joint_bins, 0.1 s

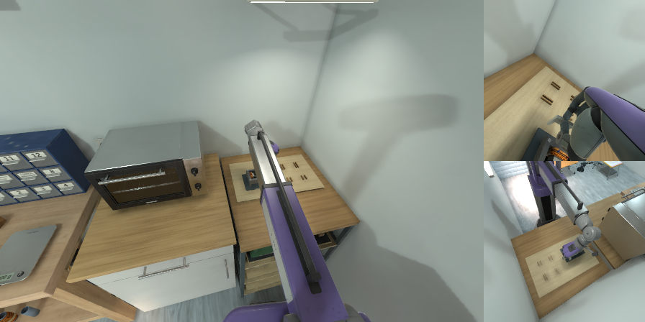R joints -4 94 245 -35 -93 89, 794 -54 138, 0 4 -100, 5 -100 -4, 0, tips 17 39 103, 20 54 103, 7 32 71, -8 28 65, -16 30 56. Torso joints 649. Base. Camera 41 164 787, 75 -6 -66, -8 -100 0

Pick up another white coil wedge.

126 128 117 129 126 131 0 128 128 128 128 128 128 128 128 128 128 128 128 128 128 128 128 128 128 128
